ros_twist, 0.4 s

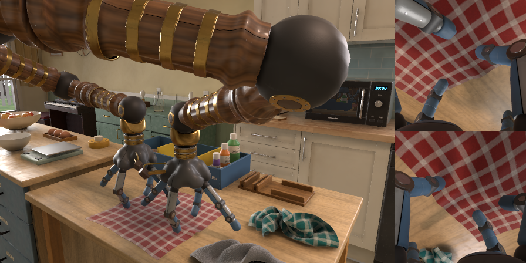R 474 -295 28, 0 0 -100, 98 17 0, 73, tips 0 -47 179, 142 0 161, 0 46 179, -146 0 158. L 477 -87 28, 0 0 -100, -99 -17 0, 74, tips 0 47 179, 146 0 158, 0 -47 179, -146 0 158. Base. Camera -69 -758 437, 77 60 -23, 62 -79 0

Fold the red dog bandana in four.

right_twist: {linear: {x: 0.000, y: -0.001, z: -0.002}, angular: {x: 0.00, y: 0.00, z: 0.00}}
right_gripper: {position: 0.074}
right_thumb: {thumb_x: 0.000, thumb_y: 0.000, thumb_z: 0.000}
right_index: {index_x: 0.000, index_y: 0.000, index_z: 0.000}
right_middle: {middle_x: 0.000, middle_y: 0.000, middle_z: 0.000}
right_ring: {ring_x: 0.000, ring_y: 0.000, ring_z: 0.000}
left_twist: {linear: {x: 0.000, y: 0.000, z: -0.005}, angular: {x: 0.00, y: 0.00, z: 0.00}}
left_gripper: {position: 0.074}
left_thumb: {thumb_x: 0.000, thumb_y: 0.000, thumb_z: 0.000}
left_index: {index_x: 0.000, index_y: 0.000, index_z: 0.000}
left_middle: {middle_x: 0.000, middle_y: 0.000, middle_z: 0.000}
left_ring: {ring_x: 0.000, ring_y: 0.000, ring_z: 0.000}
cmd_vel: {linear: {x: 0.000, y: 0.000}, angular: {z: 0.000}}
